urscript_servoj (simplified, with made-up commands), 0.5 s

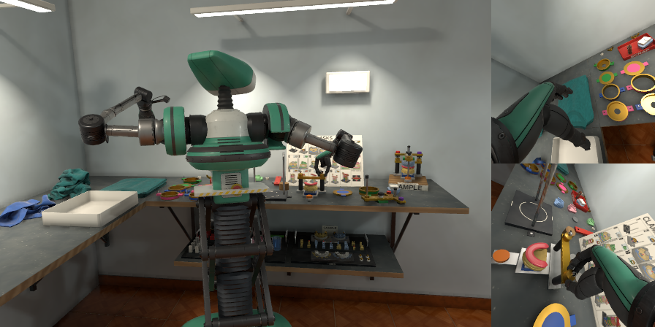R joints -43 54 57 104 100 -76 -59, 315 -508 105, 1 0 -100, 75 66 1, 16, tips 15 32 123, 23 64 125, 7 63 124, -10 43 56, -22 42 51. L joints 83 94 -48 130 87 -83 37, 398 332 335, -1 1 -100, -100 -1 0, 96, tips 15 12 123, 21 -106 124, 4 -106 125, -13 -107 122, -28 -104 102. Torso joints 262. Base. Camera -1461 141 523, 97 -14 -19, -15 -99 -3
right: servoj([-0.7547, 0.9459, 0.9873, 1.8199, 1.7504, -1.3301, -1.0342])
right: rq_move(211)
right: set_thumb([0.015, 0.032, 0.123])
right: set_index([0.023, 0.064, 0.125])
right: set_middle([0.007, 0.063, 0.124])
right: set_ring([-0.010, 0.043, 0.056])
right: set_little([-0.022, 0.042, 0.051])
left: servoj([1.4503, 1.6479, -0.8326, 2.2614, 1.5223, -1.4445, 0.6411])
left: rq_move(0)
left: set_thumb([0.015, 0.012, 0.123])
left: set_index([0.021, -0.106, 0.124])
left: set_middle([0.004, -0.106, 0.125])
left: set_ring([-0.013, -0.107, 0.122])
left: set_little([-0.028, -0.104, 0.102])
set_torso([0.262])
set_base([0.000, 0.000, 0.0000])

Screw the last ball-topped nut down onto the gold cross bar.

right: servoj([-0.7363, 0.9651, 0.9737, 1.7935, 1.7723, -1.3644, -1.0911])
right: rq_move(252)
right: set_thumb([0.020, 0.058, 0.113])
right: set_index([0.021, 0.046, 0.118])
right: set_middle([0.006, 0.049, 0.118])
right: set_ring([-0.011, 0.043, 0.055])
right: set_little([-0.022, 0.041, 0.051])
left: servoj([1.4506, 1.6505, -0.8325, 2.2627, 1.5235, -1.4431, 0.6407])
